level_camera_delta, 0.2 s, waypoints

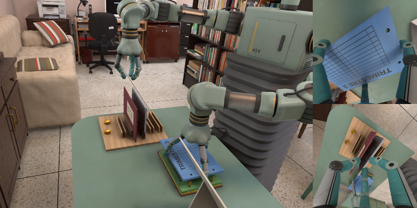R -87 323 870, 0 100 1, 94 0 34, 25, tips 0 -21 147, 18 10 147, -18 10 147. L 154 511 605, 0 100 0, 32 0 -95, 142, tips 0 89 142, 79 -46 140, -78 -45 142. Base. Camera 567, 3 46 89, 100 -7 0

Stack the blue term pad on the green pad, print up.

R500500501500500500499t500500500i500500500m499501500 L500505491500500500500t502493503i485506506m515507506 B500500500
